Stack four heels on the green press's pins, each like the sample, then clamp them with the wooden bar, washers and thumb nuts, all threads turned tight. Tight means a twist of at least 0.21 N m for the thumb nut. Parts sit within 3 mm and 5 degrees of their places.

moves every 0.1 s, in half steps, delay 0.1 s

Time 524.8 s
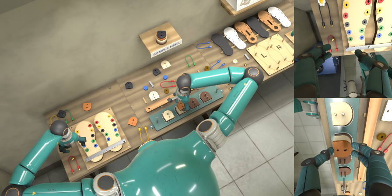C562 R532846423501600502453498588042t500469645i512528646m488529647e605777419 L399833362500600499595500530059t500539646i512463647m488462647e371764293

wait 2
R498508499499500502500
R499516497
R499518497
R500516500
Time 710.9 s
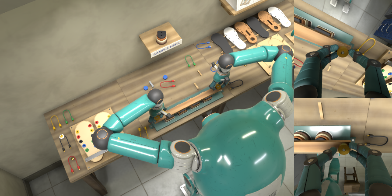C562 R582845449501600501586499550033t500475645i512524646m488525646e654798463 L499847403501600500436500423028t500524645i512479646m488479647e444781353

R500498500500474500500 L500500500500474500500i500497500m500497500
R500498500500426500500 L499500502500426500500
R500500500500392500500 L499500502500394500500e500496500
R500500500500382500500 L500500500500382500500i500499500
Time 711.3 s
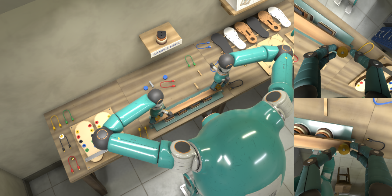C562 R582845448501600500563499578034t500474645i512526646m488525646e654798463 L499847403501600500467500406034t500526645i512476646m488475647e444781353

R500500500500382500500 L500498500500380500500
R500500500500380500500 L501500498500380500500
R500500500500380500500 L500500500500382500500
R500500500500382500500 L500500500501382498500e498498496
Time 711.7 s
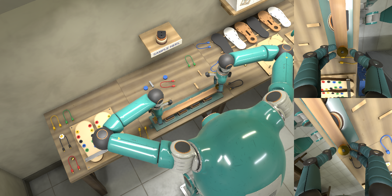C562 R583845449501600500478500598034t500474645i512526646m488525646e654796463 L499846403500600500553500415034t500526645i512475646m488475647e444781353

R500500500500382500500 L500500500501380498500
R500500500500380500500 L500500500500380500500
R500498500500380500500 L500500500498382499500
R500500500500382500500 L500500500498382499500e500498500
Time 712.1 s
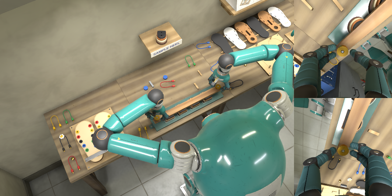C562 R583845448501600500410501544034t500474645i512526646m488525646e654796464 L499846403500600500599500489034t500526645i512475646m488475647e444782353

R500500500500382500500 L500500500500382500500
R500500500500382500500 L500500500500380500500
R500500500500380500500 L500502500500380500500
R499500502500380500500 L500500500500380500500e498498499
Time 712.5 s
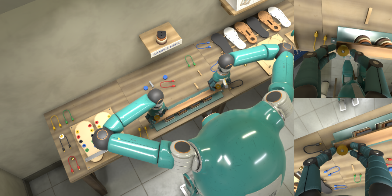C562 R583845448501600500410501457034t500474645i512526646m488525646e654794464 L499847403501600500570500571034t500526645i512475646m488475647e444782353

R500500500500382500500 L500498500500382500500
R500500500499382502500 L500498500500382500500
R500500500499380502500 L500500500500380500500
R500500500500380500500 L500502500500380500500e500498500
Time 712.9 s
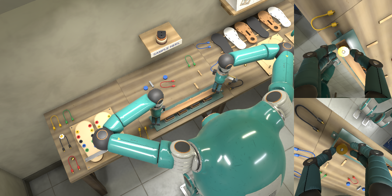C562 R582845449501600500477500403034t500474645i512526646m488525646e655794464 L499846403500600500489500599034t500526645i512475646m488475647e444783353

R500500500502380501500 L500500500501382498500
R500500500502382501500 L500498500501382498500
R501500498500382500500 L500500500500380500500
R500500500500380500500 L500500500498380499500
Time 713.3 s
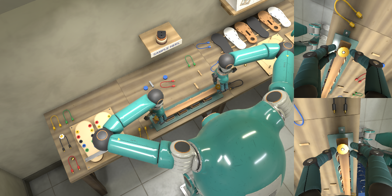C562 R583845448501600500562500421034t500474645i512526646m488525646e655793464 L499846403501600500415500553034t500526645i512475646m488475647e444783352

R499500502500382500500t500504500i500496500m500496500 L500502500498382499500t500496500i500504500m500505500e499498502
R500500500500382500500 L500500500500382500500
R500500500500406500500t500504500i500496500m500496500 L500500500500408500500t500496500i500504500m500505500
R498500499502454501500t500504500i500496500m500496500 L497500501500456500500t500496500i500504500m500506500
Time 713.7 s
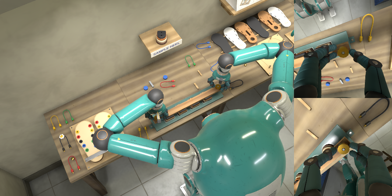C562 R583845449501600500600499497028t500477645i512523646m488522646e655792464 L499846403500600500405500470028t500523645i512478646m488479647e444783353

Rt500504500i500496500m500496500 L498502499500488500500t500501500i500504500m500505500
Rt500504500i500496500m500496500 L500500500t500501500i500504500m500506500
Rt500501500i500499500m500499500 Li500504500m500501499
R500502500t500506498i500496499m500496499 Li500505500
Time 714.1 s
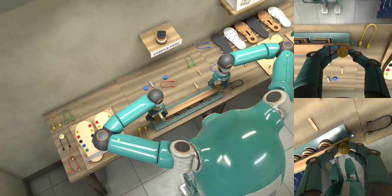C562 R582845448501600501600499508023t500480646i512520647m488520647e654792464 L499847403500600500409500459024t500523646i512482646m488482647e444783353

Rt500511496i500492497m500492497 Lt500499500i500501500m500503499
Rt500512495i500491497m500491497 Lt500494498i500504498m500507498
Rt500513495i500490497m500490497 Lt500490497i500507497m500510497
R500500500500528500500 L500500500500526500500t500487495i500510496m500512496
R500500500498574499500t500510497i500492498m500492498e500496500 L500500500500574500500t500488496m500512496
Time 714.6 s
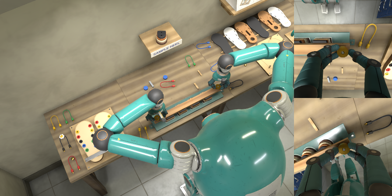C562 R582845448501600500600499500021t500481645i512520646m488518646e654793464 L499847403500600500406500466021t500521645i512483646m488483647e444783353

R500500500498606499500t500508497i500493498m500494498 L498500499500608500500
R501500498500618500500 L500500500500618500500
R501500498500620500500 L500500500500618500500e500494500
R501500498500618500500t500511496m500494498 L500500500502620501500i500509497
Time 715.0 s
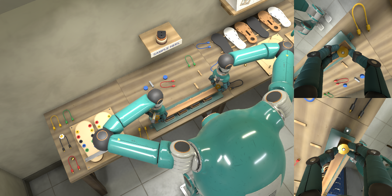C562 R582845449501600500566500425021t500480645i512519646m488517646e655793464 L498847404501600500412501548021t500521645i512483646m488484646e444783352

R501500498500618500500t500513496i500493498m500494498 L501500498502620501500
R500500496500620500500t500514495i500492498m500493498 L501500498500618500500
R500500496498620499500 L501500498499618502500e499494502
R500500496497618501500e500500500 L501500498501620503500
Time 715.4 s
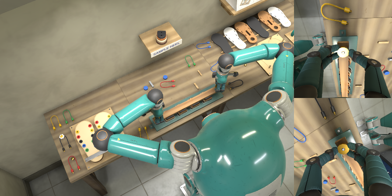C562 R582845449501600501483501402021t500480645i512518646m488517646e655794464 L498847404500600500482500598021t500522645i512484646m488484646e444782352

R500500493499618502500 L501500498500620500500
R500500493500618500500 L501500498500618500500
R497500493498618499500 L501500498500620500500
R497500493497618501500 L501500498500620500500e500494500
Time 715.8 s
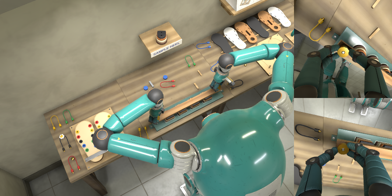C562 R583845449502600501412502452021t500479645i512518646m488517646e655795464 L499847404500600500566500575020t500521645i512483646m488485646e444782353

R497500493499618502500 L501500498500618500500
R497500493499618502500 L501500498500618500500
R495500492499620502500 L501500498500620500500
R494500494500620500500e496502502 L501500498500620500500e500494500
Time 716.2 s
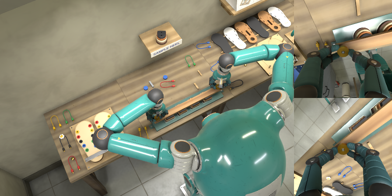C562 R583845449501600500408501538021t500479645i512517646m488517646e655796463 L498847404500600500600500495020t500521645i512483646m488485646e444782353

R494500494500618500500 L501500498500620500500
R495500497499618502500 L501500498500620500500
R497500498499618502500 L499500497500618500500
R497500498500620500500i500495498m500491497 L499500497500620500500
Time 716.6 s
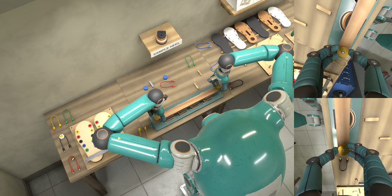C562 R583845449501600500472500596020t500481645i512517646m488519646e655797463 L498847404500600500558500419020t500521645i512483646m488485646e444781353

R497500498500618500500 L499500497500620500500e500492500
R496500500500618500500e499502502 L499500497500620500500
R497500501500618500500t500506498i500497499m500495499 L499500497499618502500t500494498i500505498m500505498
R498500499500620500500t500499500i500499500m500499500 L499500497499618502500t500501500i500501500m500501500
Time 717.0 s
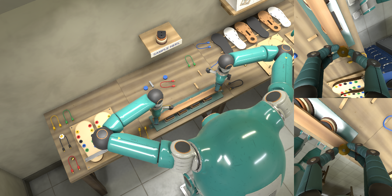C562 R583846449501600500557499582020t500482645i512518646m488520646e654798463 L499847404500600500473500404020t500521645i512483646m488484646e444780353

R498500499500594500500t500498500i500501500m500501500 L499500497500592500500t500502500i500499500m500499500
R500500500500546500500t500497500i500502500m500502500 L499500497500546500500t500503500i500498500m500498500
Rt500496500i500503500m500503500 Lt500504500i500496500m500496500
Rt500495500i500505500m500504500 Lt500503500i500496500
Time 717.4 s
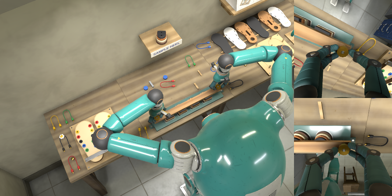C562 R582846449501600500586499551026t500478645i512521646m488522647e654799463 L498847403500600500436500423026t500524645i512480647m488481647e444781352

Ri500505500 Lt500501500m500497500
R500500500500484500500m500502500 L500500500500484500500m500498499
R500500500500440500500 L500500500500440500500t500499500
R500500500500400500500t500499500 L500500500500400500500i500499500m500497500e500498500
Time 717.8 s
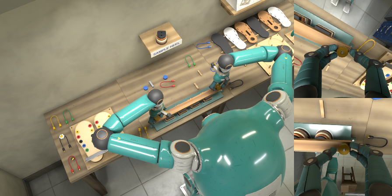C562 R582846448501600500574499567033t500475645i512525646m488525647e654799463 L499847403500600500452500412030t500525645i512477647m488478646e444781352

R500500500500384500500 L499500502500384500500t500501500i500498500m500497500
R500500500500382500500 L499500502500382500500
R500500500499382502500 L500502500501382498500
R500500500499382502500 L502500501501382498500e500498500
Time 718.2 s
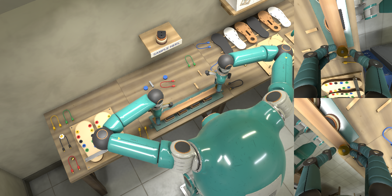C562 R582846448501600500495500600034t500474645i512525646m488525647e654797463 L498847403500600500537500407033t500526645i512475647m488476646e444781352

R500500500502380501500 L500500500500380500500
R500500500502380501500 L500498500500380500500
R500500500500382500500 L500498500501380498500
R500500500500382500500 L500500500501380498500e499498497
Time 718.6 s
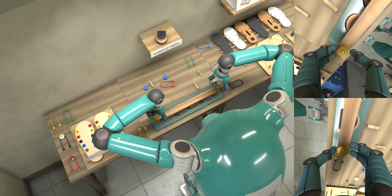C562 R582846448501600500419501559034t500474645i512525646m488525647e655796463 L499847403500600500596500472034t500526645i512475647m488476646e444782352

R500500500500380500500 L500502500498380499500
R500500500500380500500 L500500500498382499500
R500500500500382500500 L500500500500382500500
R500500500500382500500 L501500498500380500500e500498500
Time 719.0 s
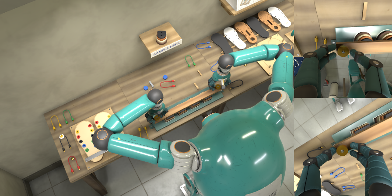C562 R582846448501600500404501474034t500474645i512525646m488525647e655795464 L498847403500600500582500557034t500526645i512475647m488476646e444782352

R500500500500382500500 L501500498500382500500
R500500500502380501500 L500500500500382500500
R500500500500380500500 L500502500500382500500
R500500500500382500500 L499500502501380498500
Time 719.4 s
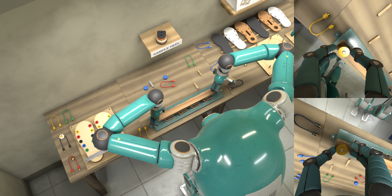C562 R582846448501600500460500408034t500474645i512525646m488525647e655794464 L499847403500600500507500600034t500526645i512475647m488476646e444783353

R500500500500382500500 L499500502501380498500e502498501
R500500500500382500500 L500500500500382500500
R500500500500380500500 L500500500498380499500
R500500500502380501500 L500500500498380499500
